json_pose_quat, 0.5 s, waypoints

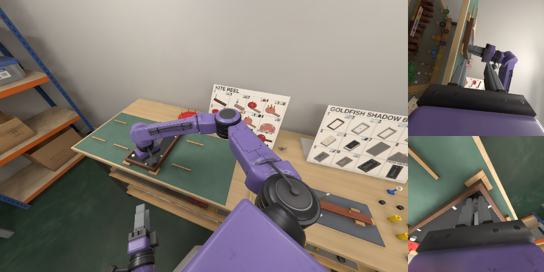R 575 -134 46, 9 2 -100, -4 100 1, 15. L 368 0 89, 90 -42 -8, 7 -3 100, 40. Base. Head -43 45. Camera 109 -55 621, 52 -48 -71, -68 -73 0
{"right": {"position": [0.575, -0.134, 0.046], "rotation": [0.046, -0.021, 0.999, 0.007], "gripper": 0.015}, "left": {"position": [0.368, 0.000, 0.089], "rotation": [0.573, 0.620, 0.395, 0.362], "gripper": 0.040}, "base": [0.000, 0.000, 0.000], "head": [-0.751, 0.786]}

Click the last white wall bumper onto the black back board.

{"right": {"rotation": [0.046, -0.021, 0.999, 0.001], "gripper": 0.030}, "left": {"position": [0.369, -0.001, 0.089]}, "head": [-0.750, 0.786]}
